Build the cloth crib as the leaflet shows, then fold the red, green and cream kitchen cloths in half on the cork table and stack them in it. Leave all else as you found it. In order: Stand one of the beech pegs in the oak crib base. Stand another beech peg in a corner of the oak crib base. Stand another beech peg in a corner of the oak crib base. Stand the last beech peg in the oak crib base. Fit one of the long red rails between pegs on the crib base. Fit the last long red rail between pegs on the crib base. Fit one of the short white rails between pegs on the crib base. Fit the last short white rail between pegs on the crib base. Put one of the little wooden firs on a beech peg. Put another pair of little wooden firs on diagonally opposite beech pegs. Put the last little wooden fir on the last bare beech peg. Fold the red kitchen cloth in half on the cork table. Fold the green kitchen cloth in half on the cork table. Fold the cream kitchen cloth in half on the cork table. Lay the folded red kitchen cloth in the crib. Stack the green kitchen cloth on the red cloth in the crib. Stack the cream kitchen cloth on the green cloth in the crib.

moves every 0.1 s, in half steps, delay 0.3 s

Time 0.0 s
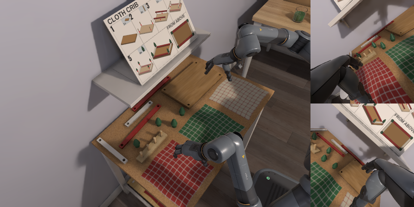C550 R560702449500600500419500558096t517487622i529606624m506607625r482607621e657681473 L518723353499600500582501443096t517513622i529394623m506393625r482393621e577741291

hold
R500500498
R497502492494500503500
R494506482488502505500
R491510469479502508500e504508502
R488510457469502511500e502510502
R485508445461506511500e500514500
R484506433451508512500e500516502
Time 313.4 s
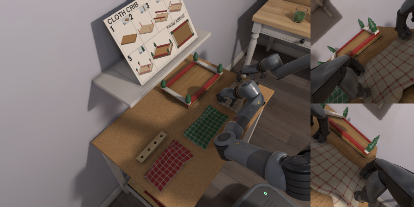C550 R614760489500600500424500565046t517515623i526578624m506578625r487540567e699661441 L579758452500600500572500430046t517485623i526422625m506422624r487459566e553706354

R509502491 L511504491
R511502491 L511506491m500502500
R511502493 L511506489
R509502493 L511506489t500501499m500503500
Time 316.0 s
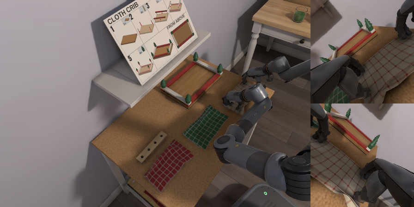C550 R621759483500600500424500565047t517514624i526578624m506578625r487540567e708660437 L586758446500600500572500430045t517485623i526422625m506424624r487459566e553708352

R505502494 L505502494
R506502496 L505502494
R506502497t500500499 L506502496
R504502498 L504502498
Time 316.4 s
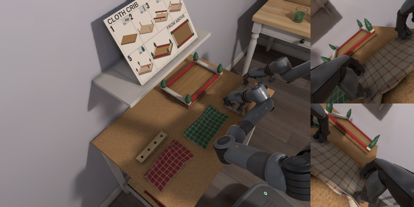C550 R623759481500600500424500565047t517514624i526578624m506578625r487540567e709660436 L587758445500600500572500431046t517485623i526422625m506422625r487459566e553709352

Rm500499499 L502502498
Rt500500501
R500500498
hold
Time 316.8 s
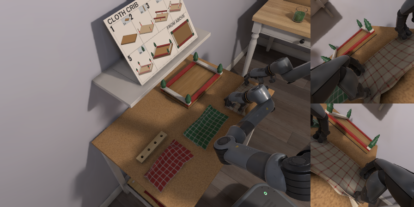C550 R624760481500600500424500565046t517515623i526578624m506578624r487540567e710660436 L588758444500600500572500430046t517485623i526422625m506422625r487459566e553709352

hold
Rm500500501
R500502500
hold
R500500500t500502500i500498500m500498500 Lt500498501i500503500m500503500
R500494502t500504500i500495500m500496500e498490500 L500496500t500495501i500505500m500505500
R498488502t500501500i500499500m500499500e498486500 L498488502t500495500
R494478504t500506499i500498500m500498499r500500499 L494478504t500495499m500502499
R491472507t501511499i500496500m500495499r500500497 L491472509t501490498i500505499m500504499r500500498
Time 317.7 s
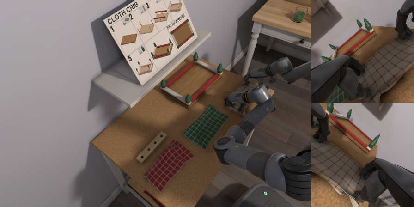C550 R624759481500600500424500565045t517516624i526578624m506577625r487540567e710660436 L588758444500600500572500430046t517485623i526423625m506422625r487459566e553709352

R485476513500500498500t501514497i500494499m500493498 L485476513t501489498i500506499m500506499r500500497
R478484520t500499500i500499500m500500501r500500501 L480482520498500498500t500502501i500499501m500500501r500500501
R472492526498500498500t499493501 L474492524i500497501
R470496529498500498500 L470496529498500498500
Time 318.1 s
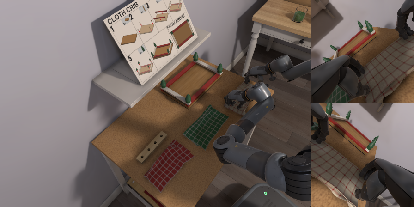C550 R623756481500600500424500565034t517523623i526574624m506573624r487541565e709657436 L587755445500600500572500431033t517477623i526428624m506427624r487459566e552708352

R474496522498500498500m500501500 L474496524500500498500
R479496518500500498500 L479498518500500498500e497486508
R485496513500500498500 L485498511
R491500509 L489498509
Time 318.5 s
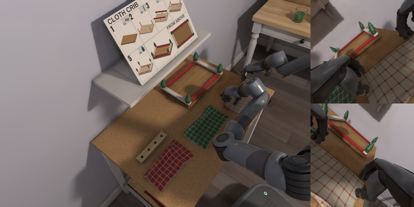C550 R617753487501600499424502565034t517522623i526572624m506573625r487540566e703656439 L582752450501600498572498431034t517478624i526428625m506427625r487460567e552706354

R495500506 L495500506500500498500
R496500504 L496500504
hold
hold
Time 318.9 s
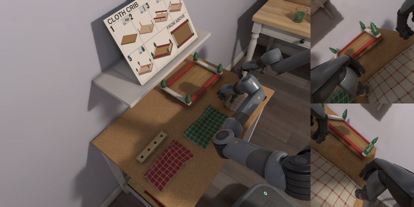C550 R614753490502600498424503565035t516521624i526573624m506573624r487541566e699655440 L578752453502600498572497431035t517479624i526427625m506427625r487459567e552703355

hold
R500502500 L500504500
R500508500 L500508500
R500512500 L500512500
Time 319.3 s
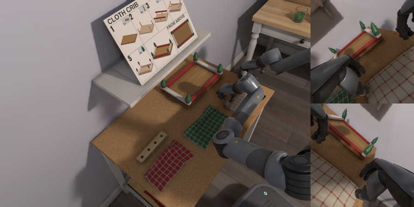C550 R613753490502600498424503565035t516521624i526573624m506573624r487541566e698655441 L578752453503600498572496431035t517479624i526427625m506427625r487459567e552703356

R500516500 L500516500
R500518500 L500520500
R500520498 L500520498
R498518498 L500518498
